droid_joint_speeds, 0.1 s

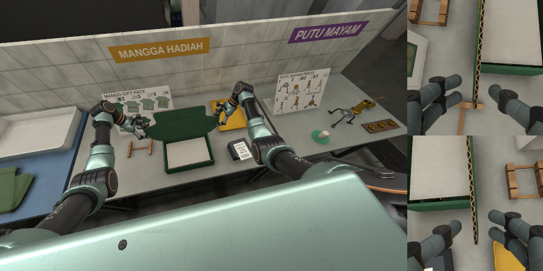R joints 35 8 61 35 -97 1, 596 -200 209, -1 47 -88, 100 -2 -2, 32, tips 0 -25 146, 12 24 146, -12 24 146. L joints 35 9 60 36 -97 0, 596 211 209, 0 -47 -88, -100 -2 1, 32, tips 0 25 146, 12 -24 146, -12 -23 146. Torso joints 926. Base. Head -12 58. Camera 123 -14 853, 51 -11 -85, -21 -98 0

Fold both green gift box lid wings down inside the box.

[-0.02, 0.00, -0.01, 0.00, 0.03, -0.01, 0.82, 0.000, 0.000, 0.000, 0.000, 0.000, 0.000, 0.000, 0.000, 0.000, -0.01, -0.03, -0.03, -0.02, 0.04, -0.01, 0.82, 0.000, 0.000, 0.000, 0.000, 0.000, 0.000, 0.000, 0.000, 0.000, 0.000, 0.000, 0.000, 0.00, 0.00, 0.00]
